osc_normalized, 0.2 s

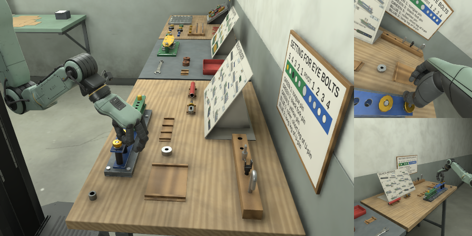R 524 -149 114, 0 0 -100, 94 -33 0, 34, tips 29 32 148, 31 85 150, 8 85 150, -13 49 80. Base. Camera 749 -857 626, -10 86 -50, 99 11 -1

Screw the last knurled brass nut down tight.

[-0.036, -0.063, 0.002, 0.000, 0.000, 0.000, 0.46, -0.019, 0.003, 0.000, 0.000, 0.000, 0.000, 0.000, 0.000, 0.000, 0.000, 0.000, 0.000, 0.001, 0.000, -0.001]
